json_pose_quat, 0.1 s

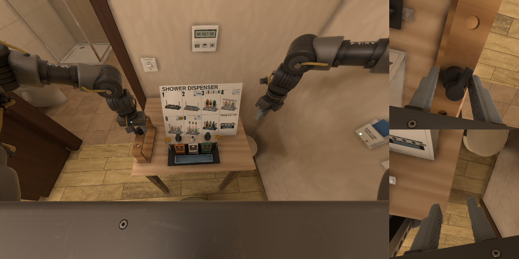R 524 -313 1011, 0 0 -100, 48 -88 0, 34. L 484 272 941, 0 0 -100, -7 100 0, 40. Base. Head 0 56. Camera 121 0 1496, 56 0 -83, 0 -100 0
{"right": {"position": [0.524, -0.313, 1.011], "rotation": [0.000, -0.969, -0.247, 0.001], "gripper": 0.034}, "left": {"position": [0.484, 0.272, 0.941], "rotation": [0.000, 0.036, -0.999, 0.001], "gripper": 0.040}, "base": [0.000, 0.000, 0.000], "head": [-0.002, 0.980]}

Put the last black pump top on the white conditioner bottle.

{"right": {"position": [0.524, -0.314, 1.010], "rotation": [0.001, -0.969, -0.247, 0.000]}, "left": {"position": [0.485, 0.271, 0.940], "gripper": 0.000}}
